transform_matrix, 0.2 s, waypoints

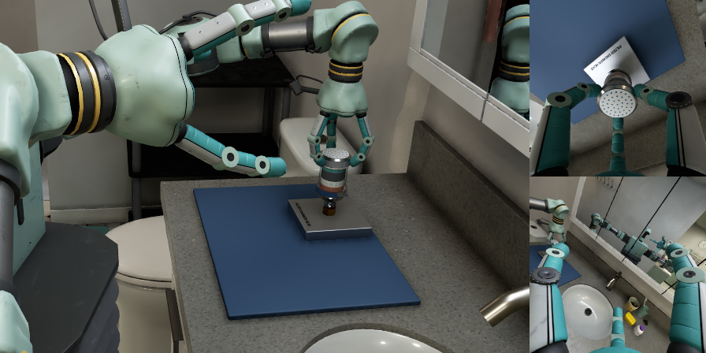R 395 -103 487, 71 70 -7, 70 -71 -1, 142, tips 0 -82 147, 71 41 147, -71 41 147. L 511 521 152, -1 0 -100, -20 98 0, 53, tips 0 34 146, 29 -18 146, -31 -17 146. Base. Camera 441 -700 675, -4 90 -43, 99 8 6
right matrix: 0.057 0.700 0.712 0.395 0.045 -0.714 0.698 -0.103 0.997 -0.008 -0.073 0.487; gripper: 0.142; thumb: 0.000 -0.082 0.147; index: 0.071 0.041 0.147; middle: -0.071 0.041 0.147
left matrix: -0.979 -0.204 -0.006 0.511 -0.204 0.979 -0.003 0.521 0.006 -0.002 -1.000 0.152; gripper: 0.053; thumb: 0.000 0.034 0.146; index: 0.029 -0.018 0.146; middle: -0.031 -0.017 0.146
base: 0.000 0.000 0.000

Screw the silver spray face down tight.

right matrix: 0.056 0.700 0.712 0.395 0.044 -0.715 0.698 -0.104 0.997 -0.008 -0.071 0.487
left matrix: -0.905 0.426 -0.002 0.511 0.426 0.905 0.001 0.520 0.003 0.000 -1.000 0.153; gripper: 0.038; thumb: 0.000 0.022 0.143; index: 0.014 -0.009 0.141; middle: -0.014 -0.008 0.141
